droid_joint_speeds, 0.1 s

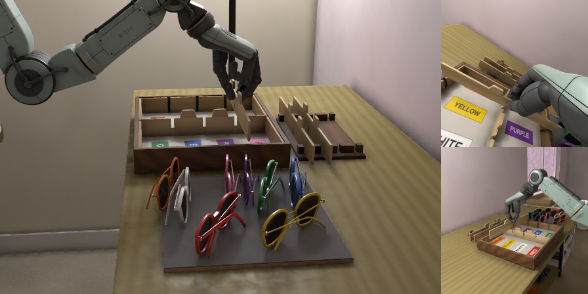R joints 3 17 109 1 -86 5, 673 -6 109, 6 7 -100, 99 -11 5, 1, tips 19 45 149, 31 64 151, 8 66 150, -14 52 67. Torso joints 601. Base. Camera 426 -1301 467, 15 93 -35, 99 -16 0

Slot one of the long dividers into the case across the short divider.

[0.00, -0.04, 0.00, 0.00, 0.05, 0.00, 1.00, 0.000, 0.000, 0.000, 0.000, 0.000, 0.000, 0.000, 0.000, 0.000, 0.000, 0.000, 0.000, 0.000, 0.000, 0.000, 0.00]
